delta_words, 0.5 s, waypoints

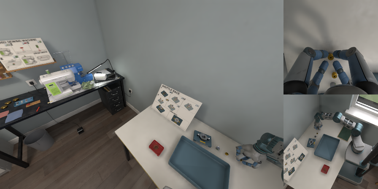R 720 785 246, 0 100 0, -99 0 -11, 25, tips 0 -22 157, 22 0 157, 0 22 157, -22 0 158. Base. Camera 1565, 0 62 78, 100 0 0

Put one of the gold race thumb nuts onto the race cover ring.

R down 10 open 1t500500500i500500500m500500500r500500501 B500500500
